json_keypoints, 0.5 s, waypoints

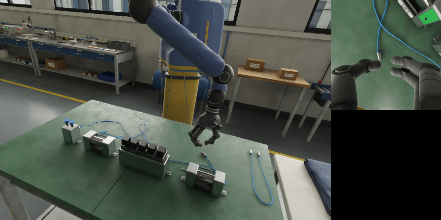R 770 -113 924, 6 -9 -99, 14 -98 10, 22, tips 0 -23 159, 15 21 160, -15 21 160. Base. Camera 1445 -450 1473, -87 17 -46, 15 99 8
{"arm": {"points": [762.8, -102.0, 1043.2, 767.4, -92.8, 921.8, 773.4, -133.9, 926.1], "thumb": [0.0, -22.9, 158.6], "index": [15.2, 21.2, 159.8], "middle": [-15.2, 21.4, 159.7]}, "base": [0.0, 0.0, 0.000]}

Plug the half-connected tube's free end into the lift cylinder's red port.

{"arm": {"points": [767.6, -80.0, 1036.2, 767.0, -73.1, 914.6, 779.6, -112.6, 919.5], "thumb": [0.0, -23.6, 158.3], "index": [15.2, 21.6, 159.8], "middle": [-15.2, 22.1, 159.8]}, "base": [-0.1, 0.1, 0.000]}
